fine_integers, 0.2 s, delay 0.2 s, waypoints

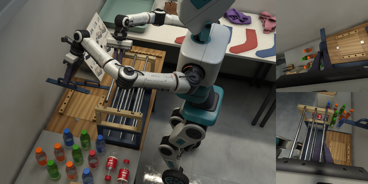R 448 196 1076, -9 48 -87, 98 19 0, 12. L 642 387 1090, 23 39 -89, 4 -92 -39, 12. Base. Camera -28 1222 2174, 21 -63 -75, -93 -37 4
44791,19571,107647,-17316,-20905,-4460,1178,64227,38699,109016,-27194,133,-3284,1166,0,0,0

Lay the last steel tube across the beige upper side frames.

44453,21671,105837,-17325,-20876,-4576,0,64238,38700,109075,-27254,144,-3149,0,-1,-1,3
